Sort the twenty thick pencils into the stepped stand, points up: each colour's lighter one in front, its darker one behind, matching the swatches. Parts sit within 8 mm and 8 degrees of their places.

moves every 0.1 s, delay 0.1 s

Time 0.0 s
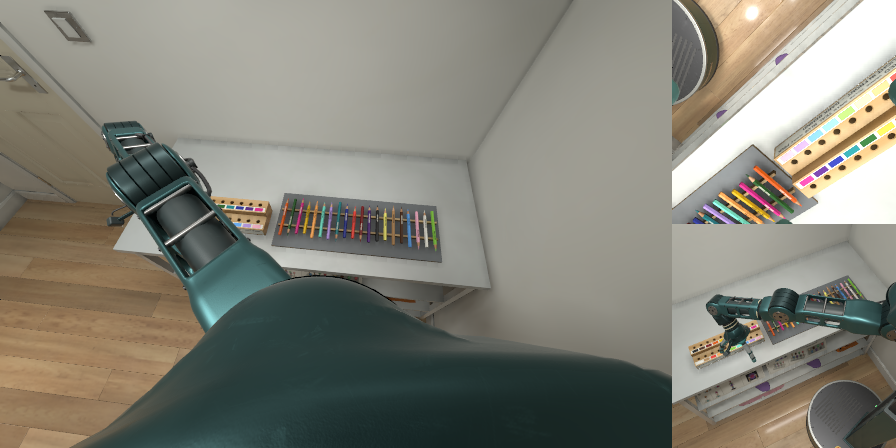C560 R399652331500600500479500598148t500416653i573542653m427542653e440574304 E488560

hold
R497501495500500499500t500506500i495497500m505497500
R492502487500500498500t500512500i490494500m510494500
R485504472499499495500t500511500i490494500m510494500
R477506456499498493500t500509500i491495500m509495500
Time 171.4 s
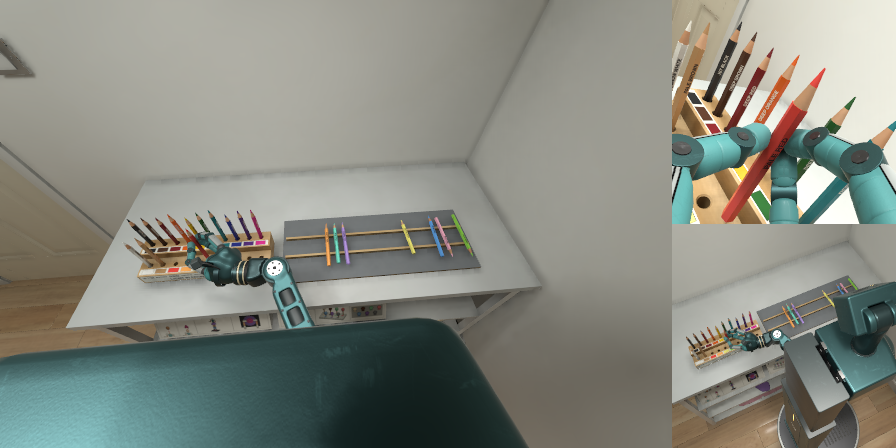C552 R411645344423500564564500577008t500481652i507504653m493504653e494645262 E585552

B457500501
B468500501
B479500500
hold
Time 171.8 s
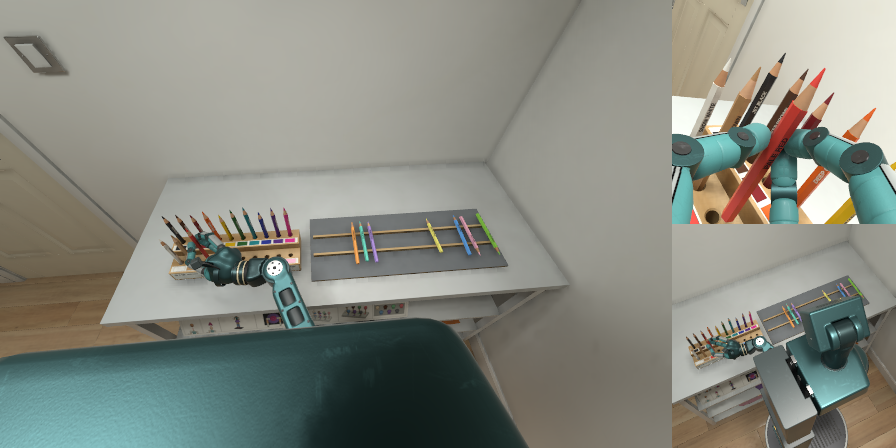C552 R411645344423500564564500577008t500481652i507504653m493504653e497645262 E585552

hold
R503499500
hold
hold
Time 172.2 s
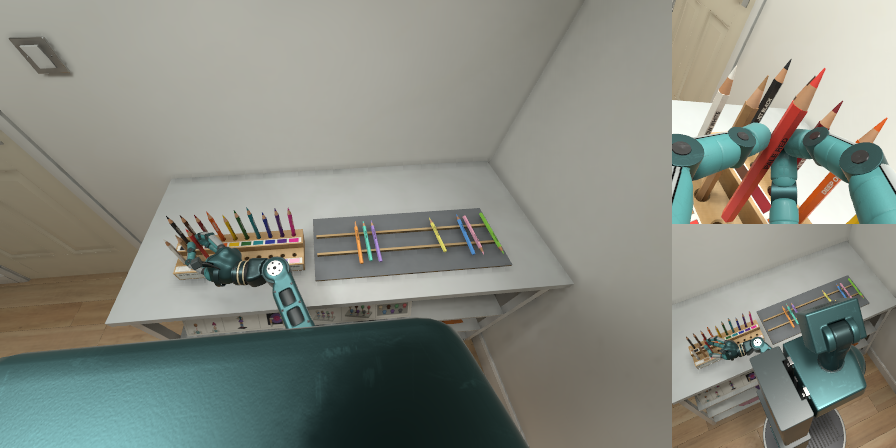C552 R410645344423500564564500577008t500481652i507504653m493504653e496645262 E585552

hold
hold
hold
R500502500
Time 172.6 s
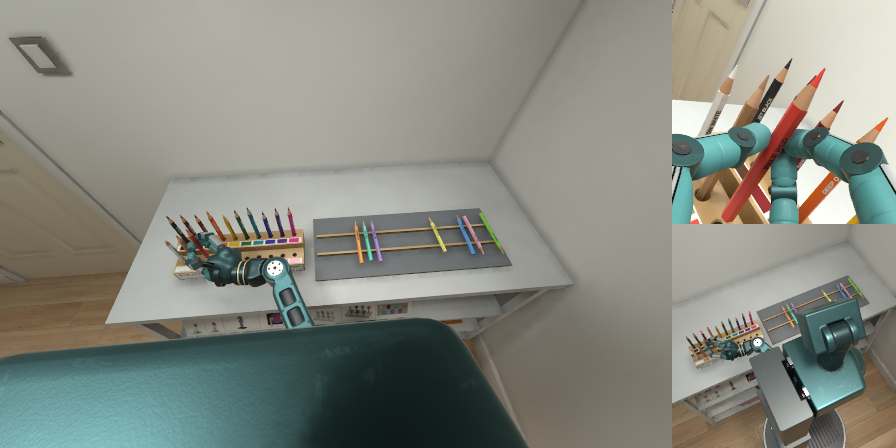C552 R411645344423500564564500577008t500481652i507504653m493504653e497645262 E585552

R498505500
R498507501500501500500
R499507501
hold
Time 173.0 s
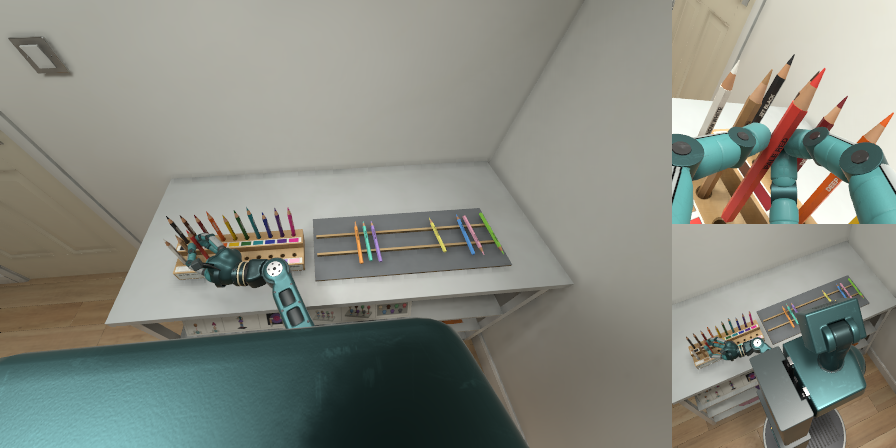C552 R410647344424500565565500576008t500481652i507504653m493504653e497644262 E585552

R500501500
hold
hold
R499504500501500500500
R498507501
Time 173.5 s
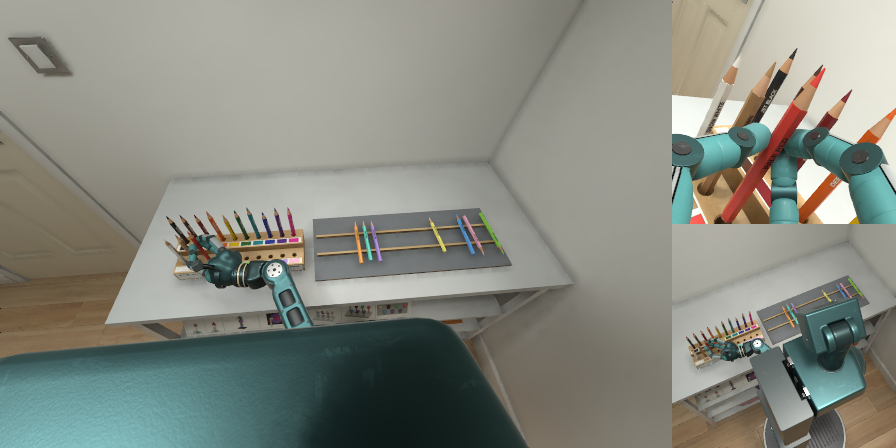C552 R410648344424500565565500576008t500481652i507504653m493504653e497644262 E585552

R498507501
R500507500
R500509500
R500511500
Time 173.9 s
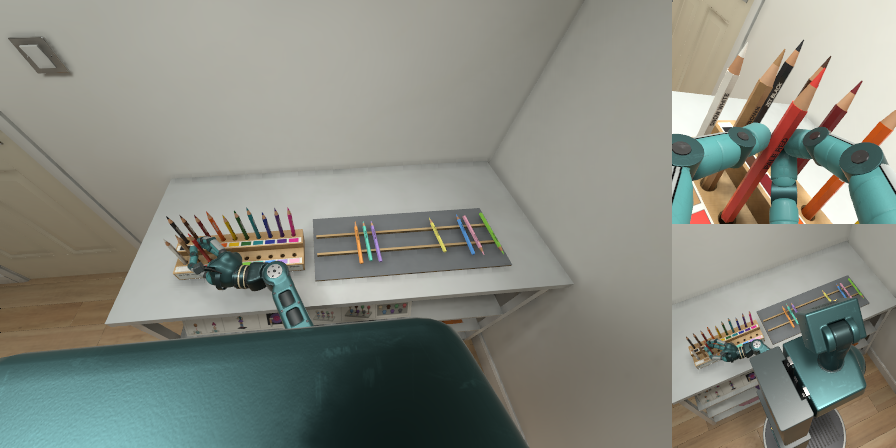C552 R409652345424500565565500576008t500481652i507504653m493504653e496644263 E585552

R500512500
R500513500
R500512500
R500509500
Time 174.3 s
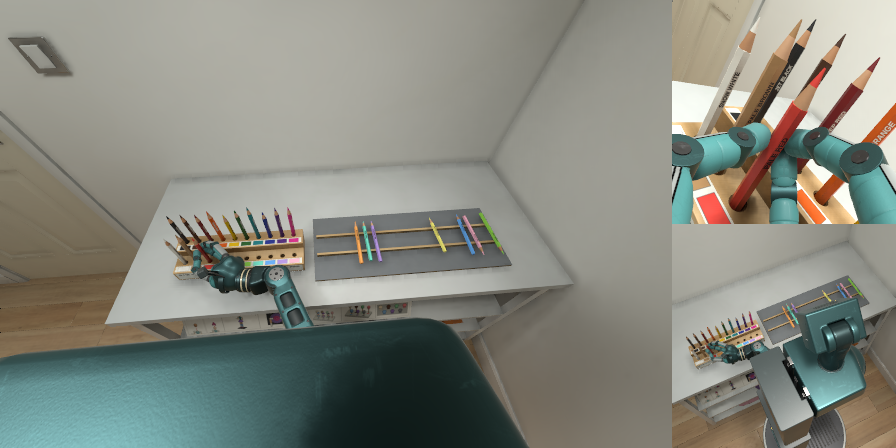C552 R409657345424500565565500576008t500481652i507504653m493504653e496643264 E585552

hold
hold
hold
Rt500490500i499500500m500500499
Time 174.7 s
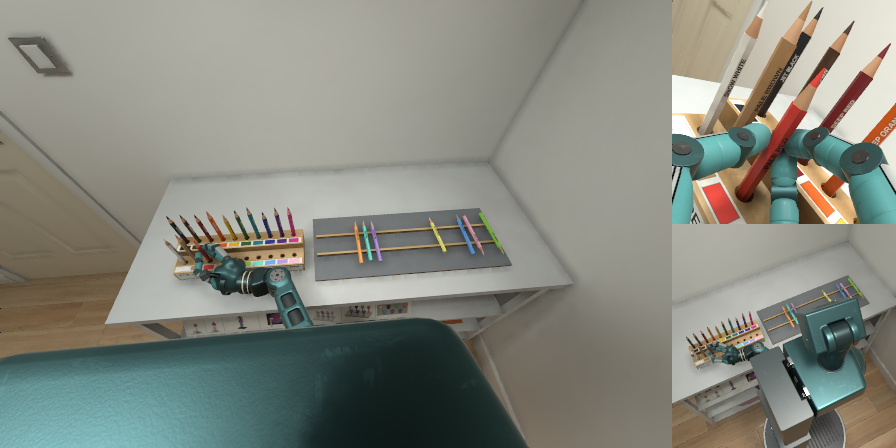C552 R409659345424500565565500576008t500481652i507504653m493504653e495643264 E585552

Rt500485499
Rt500485499
Rt500496500
Rt500505501m501500501
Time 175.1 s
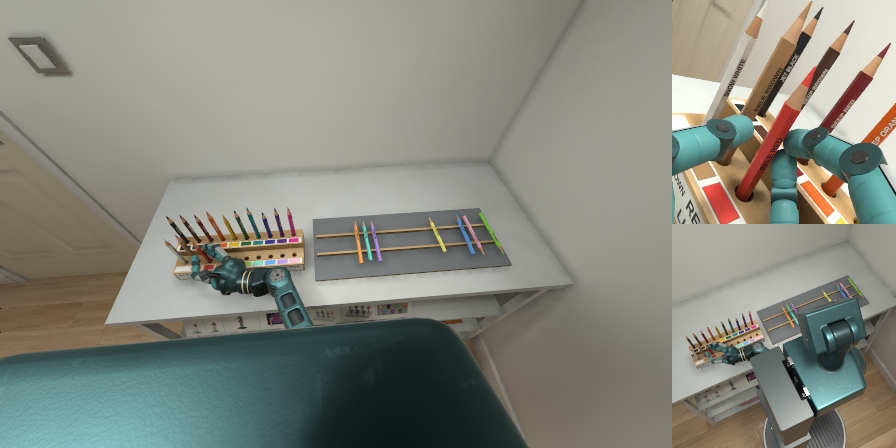C552 R409659345424500565565500576018t500466651i507504653m492505652e495643264 E585552

Rt500508501
Rm501500500
Rt500503500
hold
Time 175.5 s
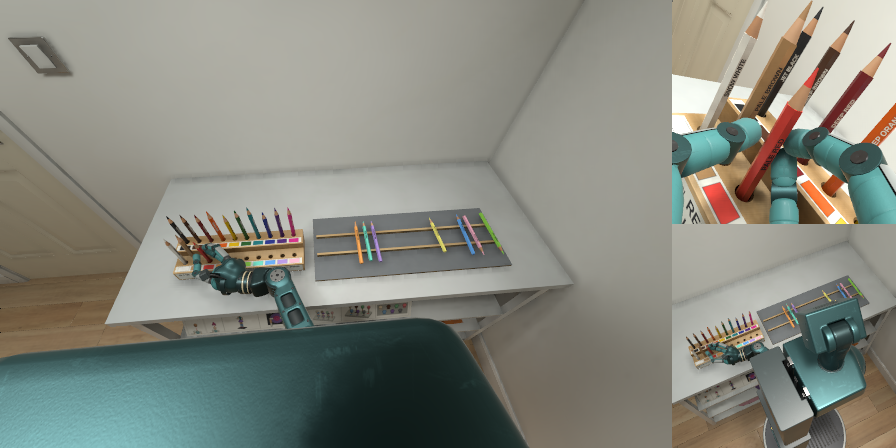C552 R409659345424500565565500576013t500474652i507504653m492504653e495643264 E585552

hold
R506500496
R513499492
R519494489500501500500
R524489489501503500500
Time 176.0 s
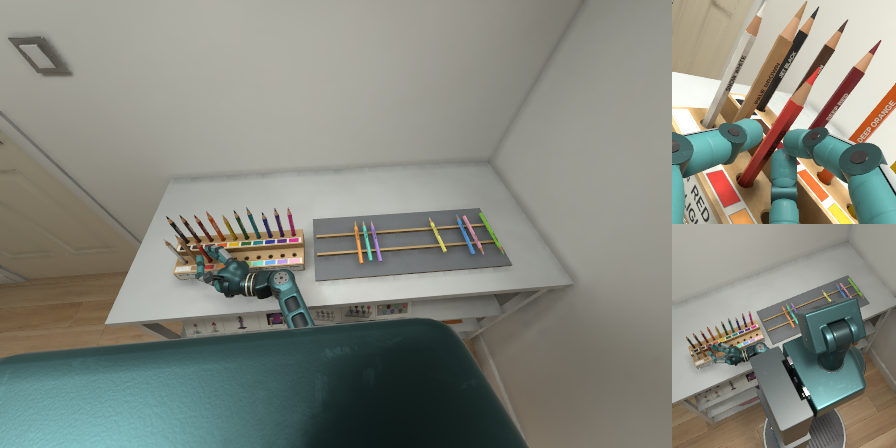C552 R413659342424500565565500576012t500474652i507504653m492505653e498645262 E585552

R527481497502508498500
R528473506503512497500
R530466510503515497500
R534462512503516497500
